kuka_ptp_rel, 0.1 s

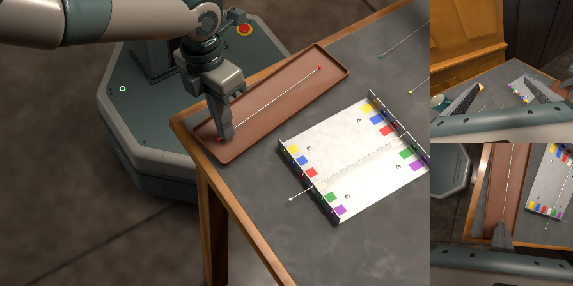R joints -58 135 50 140 -106 60 -4, 481 -213 22, 28 5 -96, 95 15 29, 0. L joints 58 46 -16 138 -111 90 37, 570 197 273, 73 -50 -46, -54 -84 7, 128. Torso joints 555. Camera 1046 -565 1095, -44 26 -86, 52 85 -1

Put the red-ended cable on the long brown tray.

R: GRIP(0.2)
